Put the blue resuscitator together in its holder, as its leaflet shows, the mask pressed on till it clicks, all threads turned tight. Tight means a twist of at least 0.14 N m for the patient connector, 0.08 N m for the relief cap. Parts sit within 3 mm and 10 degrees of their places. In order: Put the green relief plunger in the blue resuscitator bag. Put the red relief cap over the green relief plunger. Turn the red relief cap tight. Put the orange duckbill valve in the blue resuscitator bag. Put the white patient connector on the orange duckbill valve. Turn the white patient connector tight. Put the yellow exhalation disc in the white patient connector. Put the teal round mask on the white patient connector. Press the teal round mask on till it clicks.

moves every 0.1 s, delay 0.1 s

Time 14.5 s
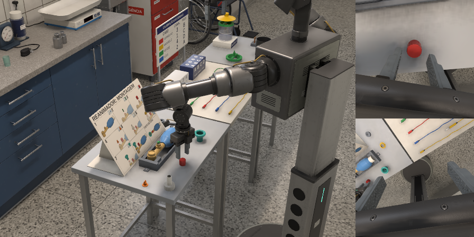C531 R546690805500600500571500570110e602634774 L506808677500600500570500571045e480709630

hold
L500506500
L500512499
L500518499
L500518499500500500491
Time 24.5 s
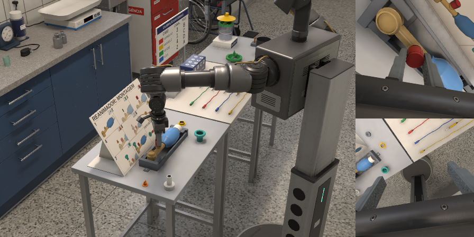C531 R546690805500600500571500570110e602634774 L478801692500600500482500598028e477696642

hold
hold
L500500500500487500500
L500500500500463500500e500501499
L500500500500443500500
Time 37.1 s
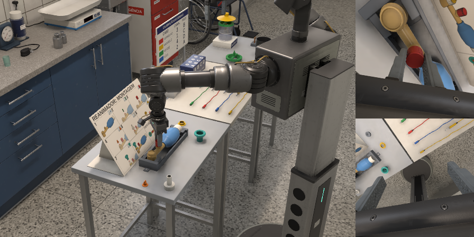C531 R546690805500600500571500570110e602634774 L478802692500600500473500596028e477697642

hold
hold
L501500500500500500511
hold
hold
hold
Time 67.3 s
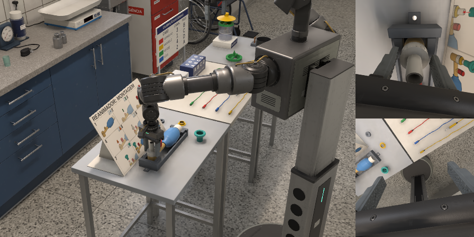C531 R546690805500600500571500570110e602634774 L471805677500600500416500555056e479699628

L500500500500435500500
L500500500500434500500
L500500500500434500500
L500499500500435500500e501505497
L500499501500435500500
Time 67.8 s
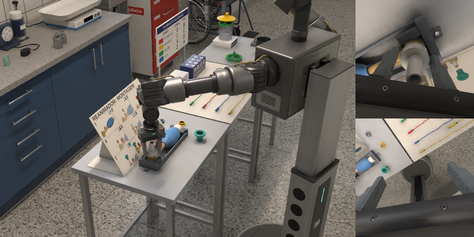C531 R546690805500600500571500570110e602634774 L471805677500600500412500452056e480702626

L501500500500434500500
L501500500500434500500e500503500
L501500500500434500500
L500499501500434500500
L500500500500434500500
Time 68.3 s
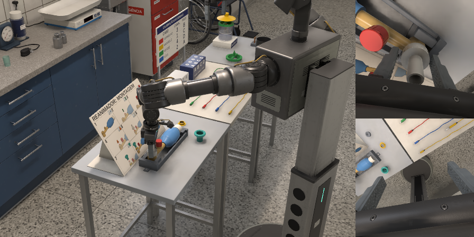C531 R546690805500600500571500570110e602634774 L471805677500600500502500400056e480704626

L500500500500434500500
L500500499500434500500e500503501
L500500500500435500500
L500500500500435500500
L501500500500435500500
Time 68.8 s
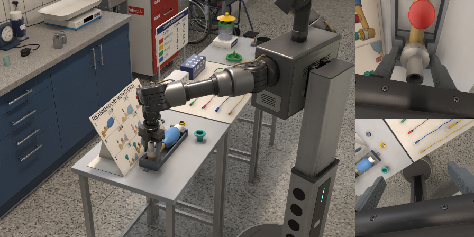C531 R546690805500600500571500570110e602634774 L471805677500600500589500455056e481706625

L501500500500434500500
L501500500500439499484e500502501
L500500500500458499500
L500499501500481500500
hold
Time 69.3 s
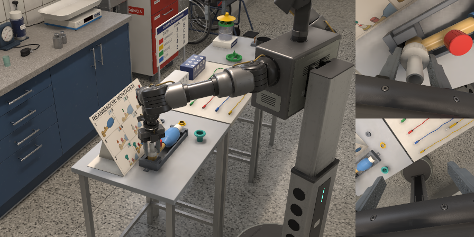C531 R546690805500600500571500570110e602634774 L471805677500600500590500543045e481708624

L500499501500504500500
L500500500500525500500
L500500500500548500500
L501500500500562500500
L501500500500565500500
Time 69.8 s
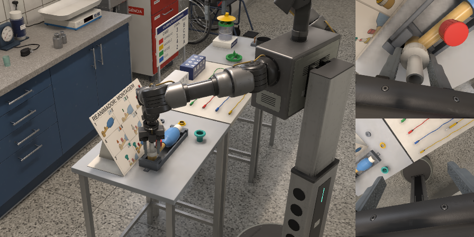C531 R546690805500600500571500570110e602634774 L471805677500600500600500505045e481708624

L501500500500565500500e499494501
L500500500500566500500
L500500500500566500500
L500500500500566500500
L500500500500565500500e499494502
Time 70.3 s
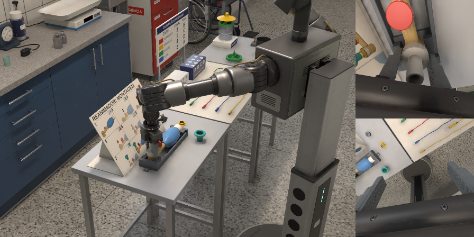C531 R546690805500600500571500570110e602634774 L471805677500600500551500414045e481706625

L500500500500566500500
L500500500500566500500
L501500500500566500500
L501500500500566500500e499494502
L501500500500566500500
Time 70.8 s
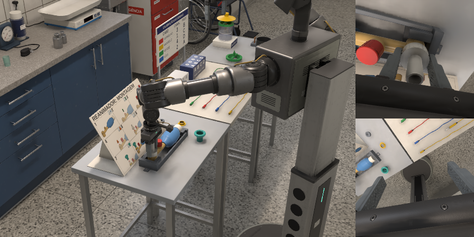C531 R546690805500600500571500570110e602634774 L471805677500600500448500415045e480704626

L500500500500567500500
L500500500500567500500
L500500500500566500500e499494503
L500500500500565500500
L500500500500566500500
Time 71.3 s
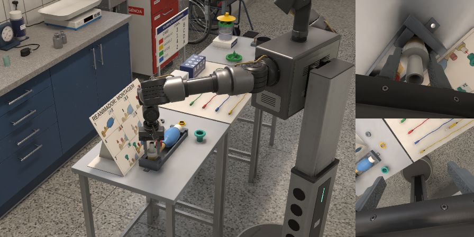C531 R546690805500600500571500570110e602634774 L471805677500600500400500507045e480702627

L500500500500562500500
L500500500500543500500
Le499496503
hold
hold
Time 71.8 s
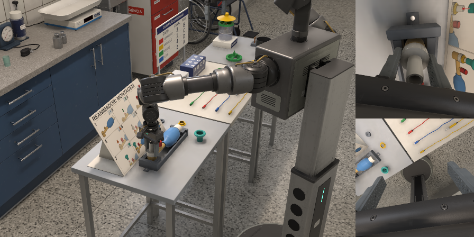C531 R546690805500600500571500570110e602634774 L471805677500600500427500569045e479700628

hold
L501500500500502500511
hold
hold
hold
hold
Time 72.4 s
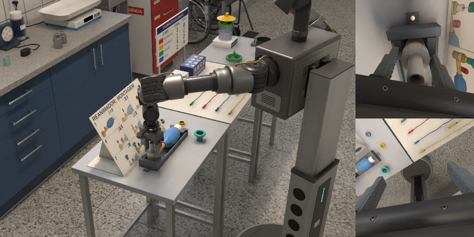C531 R546690805500600500571500570110e602634774 L471805677500600500428500570056e479699629

hold
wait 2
L500489500
L500478500
L500464500
L503459502500500500490
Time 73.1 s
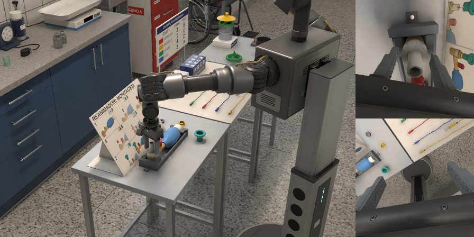C531 R546690805500600500571500570110e602634774 L471800677500600501429500570056e480697627

L510462515
L518472530
L525485543
L529494551e492491551
L532500553
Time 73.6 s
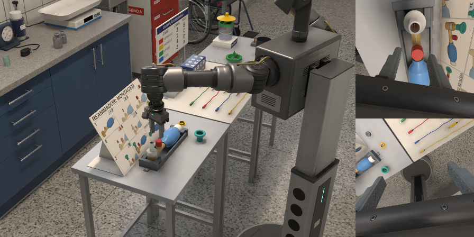C531 R546690805500600500571500570110e602634774 L478786689500600501429499570046e479691632

L532500554
L532500552
L532500552
L531500552
L530502553
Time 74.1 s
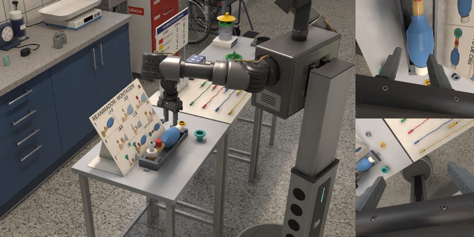C531 R546690805500600500571500570110e602634774 L493787714500600500429500570046e478690659

L528506555e515504559
L525511554
L520518553500500500500
L515524552
L508532550
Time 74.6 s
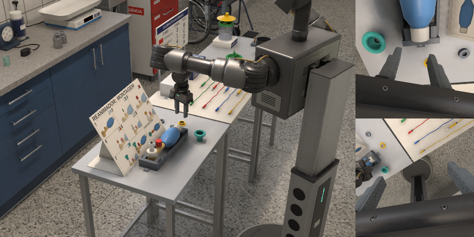C531 R546690805500600500571500570110e602634774 L505792740500600500429500570046e485693687

L503536547
L499537541
L497533534
L497528527
L497521520
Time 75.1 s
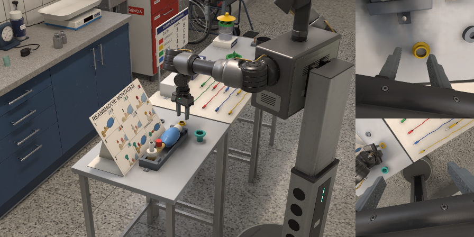C531 R546690805500600500571500570110e602634774 L506808760500600499429501570046e498706707

L498512511
hold
L499500500
hold
hold
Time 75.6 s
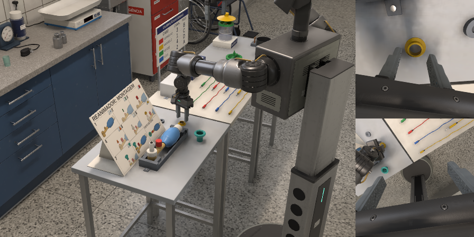C531 R546690805500600500571500570110e602634774 L506812764500600500429500570046e502711712

hold
L499508500
L499515500500500500491
L499517499
L500513500
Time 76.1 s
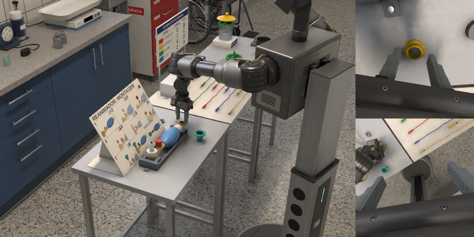C531 R546690805500600500571500570110e602634774 L505816764500600500429500570046e503712712

L500507500
hold
hold
L500499500500500500489
hold
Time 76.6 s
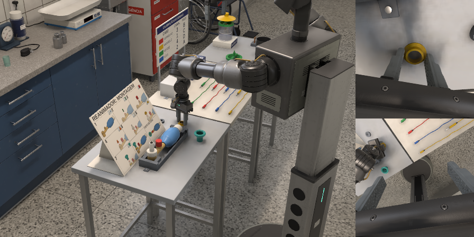C531 R546690805500600500571500570110e602634774 L505818764500600500429500570031e504715713

hold
hold
L500494499
L499487497
L497478493
L496471487
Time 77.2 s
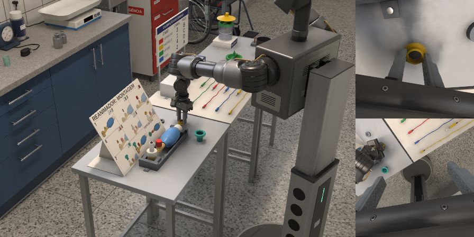C531 R546690805500600500571500570110e602634774 L505815763500600500429500570029e503713712

L494462479
L492456473
L490454467
L489456465
L487461460
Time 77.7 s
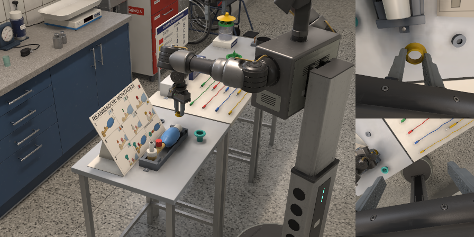C531 R546690805500600500571500570110e602634774 L501796752499600501429499570029e492700701

L484467456
L482475452e481477453
L480482448
L479490446
L478495446
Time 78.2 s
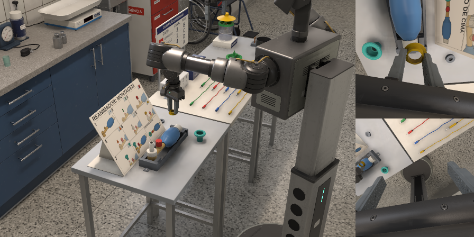C531 R546690805500600500571500570110e602635774 L493783730500600500429499570029e482688679

L477498447
L477499447
L477500446
L478500446
L478500446e502500446
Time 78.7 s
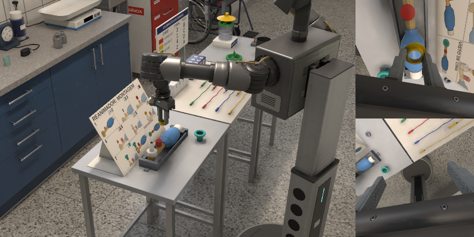C531 R546690805500600500571500570110e602635773 L482782704500600500429500570029e478687652

L478500447e505500449
L480502452e506502453
L483504458e507504461
L487508469
L491511480
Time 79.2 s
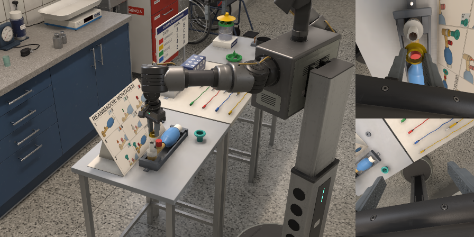C531 R546690805500600500571500570110e602634774 L473783681500600500429500570029e480688628

L495509490
L498504496
hold
hold
hold
hold
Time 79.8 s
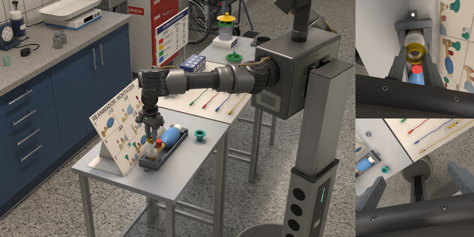C531 R546690805500600500571500570110e602635773 L471786677500600500429500570029e481690624

L501503501
L501507501
L501510501
L501510500
L501511500
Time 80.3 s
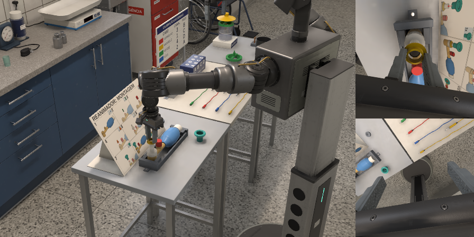C531 R546690805500600500571500570110e602635773 L471789677500600500429500570029e481691625

L500513500
L500516500
L500517500
L501516500
L500513500
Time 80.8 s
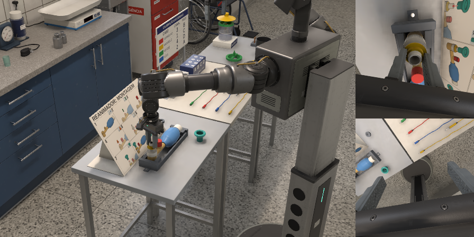C531 R546690805500600500571500570110e602635774 L471796677500600500429500570029e480694626

L501510500
L500506500500500500512
hold
L500501500
hold
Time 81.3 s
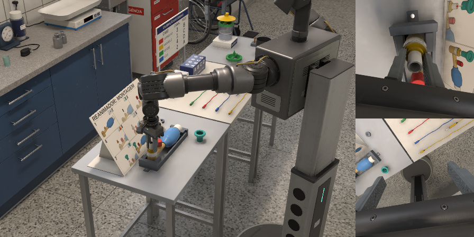C531 R546690805500600500571500570110e602635774 L471800677500600500429500570037e480696627

hold
hold
L500489500
L501478500
L505466503
L513463507500500500533
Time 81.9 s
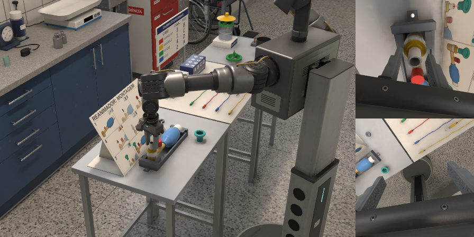C531 R546690805500600500571500570110e602635774 L471795677500600500429500570041e480695626

L528473518e498484509
L543488526
L553499533
L555502535
L552505536
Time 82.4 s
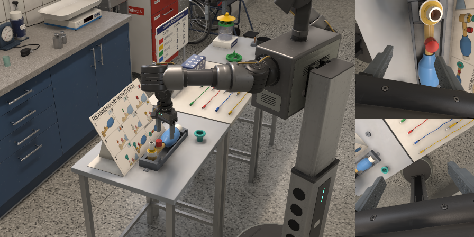C531 R546690805500600500571500570110e602634774 L488786688500600500429500570074e479690633

L551509537e497503560
L549513539
L546517541
L542521543
L538524544
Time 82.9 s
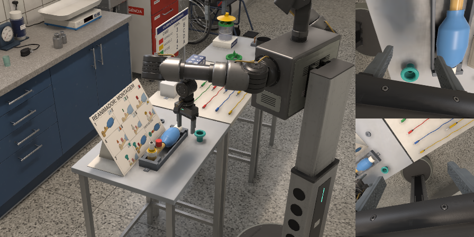C531 R546690805500600500571500570110e602634774 L511792706500600500429500570074e478693662

L533524541
L529522536e518518549
L523518528
L517513521
L509507512
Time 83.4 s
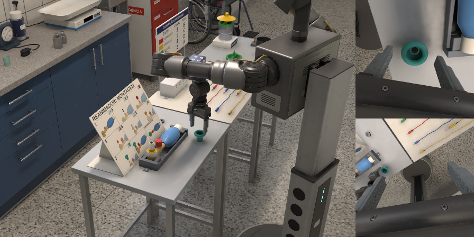C531 R546690805500600500571500570110e602634774 L526802724500600499429500570074e486702688

hold
hold
hold
hold
hold
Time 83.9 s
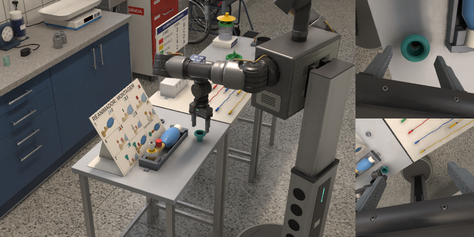C531 R546690805500600500571500570110e602634774 L527804726500600500429500570074e487704692

L500506500
L499513500
L499519499
L499519499500500500491
L499515499
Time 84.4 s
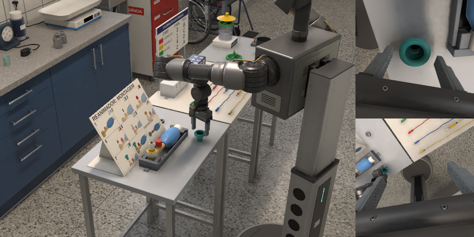C531 R546690805500600500571500570110e602634774 L527809726500600500429500570074e488707691

L500511500
hold
L501502500
hold
L500500500500500500486
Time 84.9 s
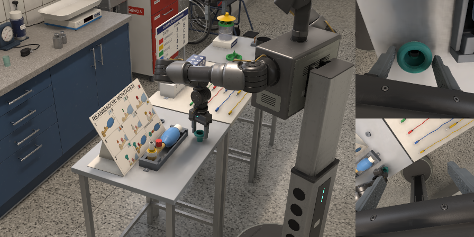C531 R546690805500600500571500570110e602634774 L527812726500600500429500570065e488711691

hold
hold
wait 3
L500494499
L499487499
L497477497
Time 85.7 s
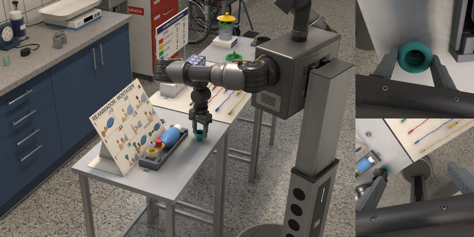C531 R546690805500600500571500570110e602634774 L527811725500600500429500570056e488711691

L493470494
L484466486
L475466478e483468466
L466472470
L461478466
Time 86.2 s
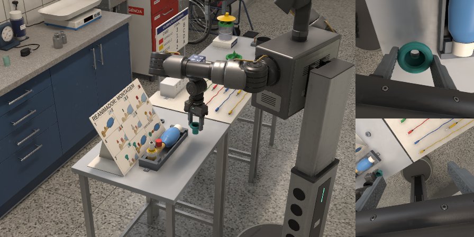C531 R546690805500600500571500570110e602634774 L520797719500600500429500570056e484699683

L459482464
L459483464
L459484465
L459484465e497486445
L459483465
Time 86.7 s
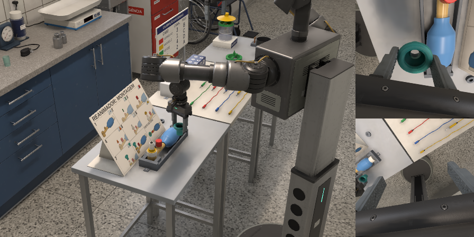C531 R546690805500600500571500570110e602634774 L500788703500600500429500570056e478691657

L459483464
L459484464
L460485465
L463487468
L467490472
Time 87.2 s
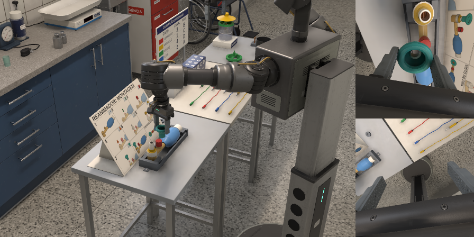C531 R546690805500600500571500570110e602634774 L481780685500600500429500570056e479687632

L475497479
L482504485e503499488
L491505492e501500496
Le500499499
hold
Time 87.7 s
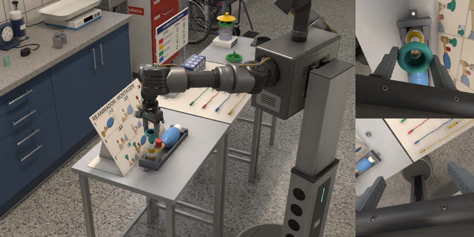C531 R546690805500600500571500570110e602635773 L471780677500600500429500570056e481687623

L501500501
hold
L500502500
L500504500
L500508500
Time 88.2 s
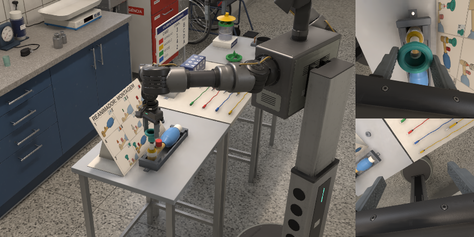C531 R546690805500600500571500570110e602634774 L471781677500600500429500570056e481687623

L501510500
L501512500
L501512500
L500511500
L500508500
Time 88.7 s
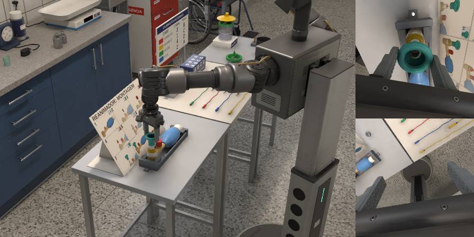C531 R546690805500600500571500570110e602634774 L471786677500600500429500570056e481690624

L501506500500500500510
hold
hold
L500501500
hold
